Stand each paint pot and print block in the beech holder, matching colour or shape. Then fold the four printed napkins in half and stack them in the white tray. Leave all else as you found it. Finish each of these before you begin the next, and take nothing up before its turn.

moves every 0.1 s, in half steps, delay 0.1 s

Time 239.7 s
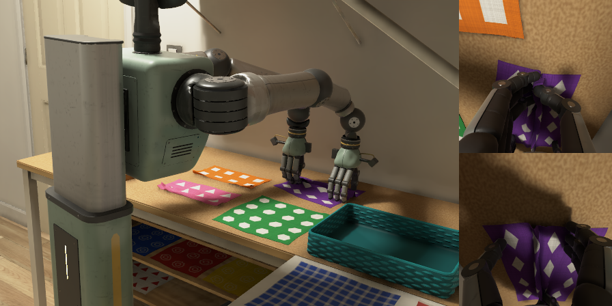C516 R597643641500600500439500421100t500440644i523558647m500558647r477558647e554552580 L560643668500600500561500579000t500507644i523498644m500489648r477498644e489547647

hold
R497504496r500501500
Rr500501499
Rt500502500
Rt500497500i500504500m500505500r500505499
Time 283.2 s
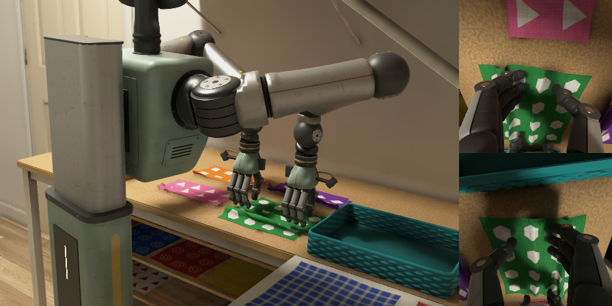C516 R553640580500600499439499421049t500460646i523529647m500526647r477526647e581536521 L518641609500600499561501579043t500536645i523474647m500475646r477475647e477535660

Rt500511500i500495500m500497500r500497500 L495498497t500499500i500502500r500502500
R495498497t500509500i500499500m500501500r500501500 L495498495t500495498i500505499m500504499r500504499
R495498497t500503499i500497500m500498500r500498500 Lt500497500i500501500m500501500r500501500
R495498497t500501500i500499500m500499500r500499500 L493498497t500495500
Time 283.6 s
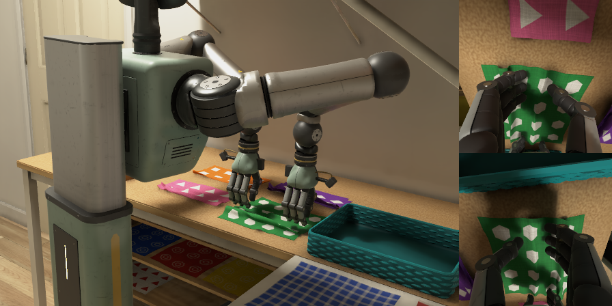C516 R553640579500600499439499421036t500471645i523523647m500524646r477524646e581535521 L517640608500600499561501579032t500528644i523478646m500478646r477478646e477535660

Rt500504500 L493496497t500499500
R496496499t500503500i500499500 L495496497t500496499i500502500m500502500r500502500
R495496497t500508498i500496499m500497499r500497499 L495498497t500499500i500499500m500499500r500499500
R495498497t500502500i500501500m500499500r500499500 L493498497t500498500i500501500m500501500r500501500
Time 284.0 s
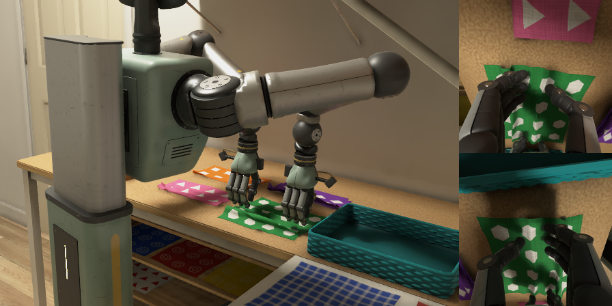C516 R552639579500600499439499421032t500474645i523522647m500523646r477523646e581535520 L517640607500600499561501579028t500525644i523479647m500479646r477479646e477535660

R496498499t500503500i500499500m500499500r500499500 L493498497t500500501i500499500m500499500r500499500
R496498499t500500501i500502501m500501501r500501501 L495498497
Ri500501500
hold
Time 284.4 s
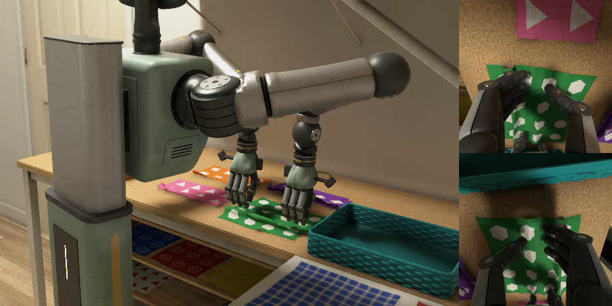C516 R552639578500600499439499421028t500476645i523522647m500522647r477522647e581535520 L516640606500600499561501579029t500525645i523478647m500478646r477478646e478535660

hold
R496500499 L498500500
R495502497 L498504500
R493504497 L498506500
R493506495 L498506500
R493506495 L498506500
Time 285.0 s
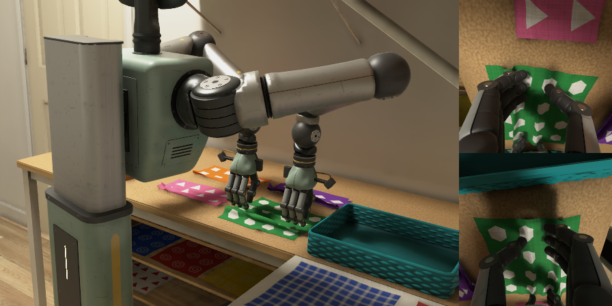C516 R552640578500600499439499421029t500476645i523522646m500523647r477523647e581536520 L516641606500600499561501579029t500525645i523478647m500478646r477478646e478536660

R493506495 L498508500
R493508495 L498508500
R495508497 L498508500e503500495
R498506498 L498508500
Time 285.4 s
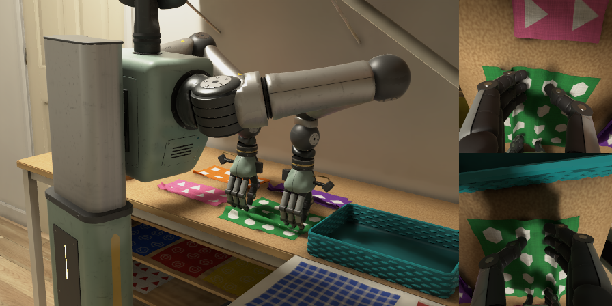C516 R551642577500600499439499421029t500476645i523522646m500523647r477523647e581537520 L516643606500600499561501579029t500525645i523478647m500478646r477478646e478537660

R498506500 L496506501
R498506500 L496504501
L498504500
Rt500499500
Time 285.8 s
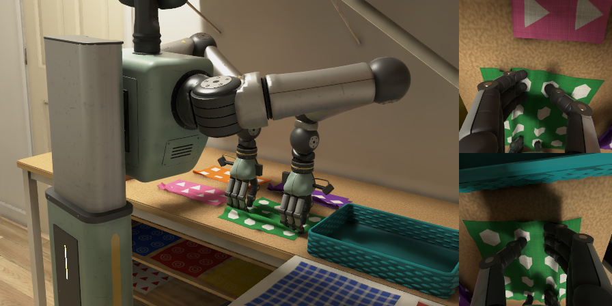C516 R551644577500600499439499421028t500476645i523522646m500523647r477523647e582538520 L516644606500600499561501579029t500525645i523478647m500478646r477478646e479537659

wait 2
Rt500501500i500499500m500498500r500498500 Lt500499500i500501500r500501500
Rt500504500i500496500m500495500r500495500 Lt500495500i500504500m500504500r500504500
Rt500505500i500495500m500494500r500494500 Li500505500r500505500
Ri500495500m500494500r500494500 Lt500495500m500504500
Rt500505500i500495500m500494499r500494499 Lt500494500i500505500m500504500r500505500
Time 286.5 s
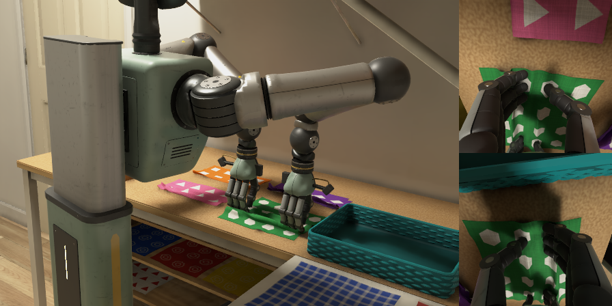C516 R551644577500600499439499421024t500478645i523519646m500519647r477520647e582538520 L516644606500600500561500579025t500523645i523479647m500480646r477480646e479537659

Rt500505500i500495500m500496500r500494499 Li500505500m500504500r500505500
Rt500505500 L496502499498500502500t500499499i500505500m500504500
R496502499t500505498i500498499m500498499 Lt500494498i500502499m500502500r500502499
Rt500510496i500496498m500494498r500495498e499496506 Lt500488496i500504499m500504499r500504499
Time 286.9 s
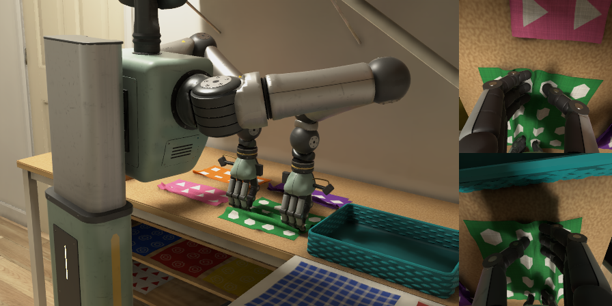C516 R551644577500600500439500421015t500482645i523514647m500514647r477514646e582538520 L516644607500600500561501579018t500521646i523485647m500485646r477485647e479537659

Rt500513495i500494498m500493498r500494498 Lt500484495i500505498m500505498r500506498
Rm500494498
Lt500492497i500505499m500504499r500505499
Rt500502500i500499500m500498500 Lt500497499
